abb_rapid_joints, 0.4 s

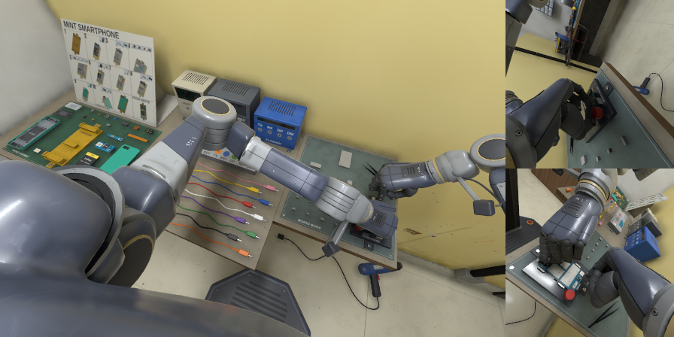R joints 54 65 -75 80 99 -90 -76, 463 -209 54, 0 1 -100, -16 99 1, 0, tips 21 44 80, 18 46 124, 6 44 74, -10 40 66, -22 39 60. L joints 1 74 -103 93 37 -39 11, 393 -197 23, 46 -12 -88, 10 99 -8, 0, tips 17 -40 104, 20 -54 107, 7 -45 63, -10 -43 56, -22 -42 51. Torso joints 519. Base. Camera 100 25 566, 52 21 -83, 37 -93 0
T_ROB_R: MoveAbsJ [53.8,65.2,-75.2,80.0,99.2,-90.2,-75.6], vmax, fine, tool0;
T_ROB_R: g_MoveTo 0.0;
T_ROB_R: Set_thumb [21.3,44.0,80.2];
T_ROB_R: Set_index [17.5,45.8,123.8];
T_ROB_R: Set_middle [6.0,43.8,74.4];
T_ROB_R: Set_ring [-10.1,40.3,66.4];
T_ROB_R: Set_little [-22.1,38.8,59.7];
T_ROB_L: MoveAbsJ [0.6,73.6,-102.5,92.6,36.9,-39.3,11.2], vmax, fine, tool0;
T_ROB_L: g_MoveTo 0.0;
T_ROB_L: Set_thumb [16.8,-39.6,104.3];
T_ROB_L: Set_index [19.7,-54.3,106.8];
T_ROB_L: Set_middle [6.6,-45.0,62.6];
T_ROB_L: Set_ring [-9.9,-43.0,55.9];
T_ROB_L: Set_little [-21.8,-41.6,50.7];
Set_torso [518.7];
Set_base [0.0,0.0,0.0];

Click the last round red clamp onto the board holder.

T_ROB_R: MoveAbsJ [54.5,63.9,-76.0,80.7,98.2,-89.7,-76.0], vmax, fine, tool0;
T_ROB_R: Set_thumb [21.5,44.1,79.9];
T_ROB_R: Set_index [17.0,47.0,124.4];
T_ROB_R: Set_middle [6.0,43.8,74.3];
T_ROB_R: Set_ring [-10.2,40.3,66.3];
T_ROB_R: Set_little [-21.7,38.6,60.4];
T_ROB_L: MoveAbsJ [0.6,73.6,-102.5,92.7,36.8,-39.3,11.3], vmax, fine, tool0;
T_ROB_L: Set_thumb [20.9,-62.2,88.2];
T_ROB_L: Set_index [25.0,-33.6,90.5];
T_ROB_L: Set_middle [6.6,-45.3,63.2];
T_ROB_L: Set_ring [-9.8,-42.7,56.6];
T_ROB_L: Set_little [-21.5,-41.4,52.1];
Set_base [-0.1,0.0,0.0];
